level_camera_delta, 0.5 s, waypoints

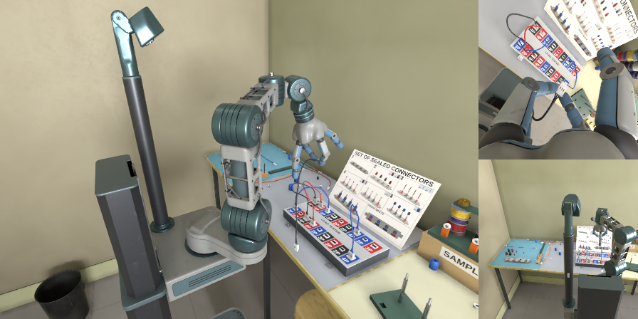R 248 367 803, 34 93 10, 40 -5 -91, 10, tips 0 -14 156, 97 0 156, 0 15 157, -97 0 156. Base. Camera 731, -2 40 92, 100 5 0

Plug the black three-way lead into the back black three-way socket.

R500500500500500500490t500522486i500500500m500466475r500500499 B500500500
